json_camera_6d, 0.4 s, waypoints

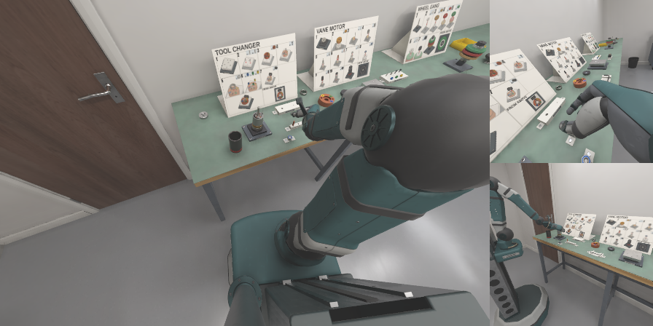R 218 -212 703, -43 -23 87, 85 -44 30, 8, tips 15 30 124, 15 63 125, 7 43 74. Base. Camera 1483, 0 -52 -85
{"arm": {"position": [0.218, -0.212, 0.703], "rotation": [-0.313, -0.870, -0.381, 0.847, -0.437, 0.302], "gripper": 0.008, "thumb": [0.015, 0.030, 0.124], "index": [0.015, 0.063, 0.125], "middle": [0.007, 0.043, 0.074]}, "base": [0.000, 0.000, 0.000]}

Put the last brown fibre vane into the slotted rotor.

{"arm": {"position": [0.259, -0.184, 0.755], "rotation": [-0.297, -0.879, -0.372, 0.880, -0.404, 0.250], "gripper": 0.008, "thumb": [0.015, 0.030, 0.124], "index": [0.015, 0.063, 0.125], "middle": [0.007, 0.043, 0.074]}, "base": [0.000, 0.000, 0.000]}
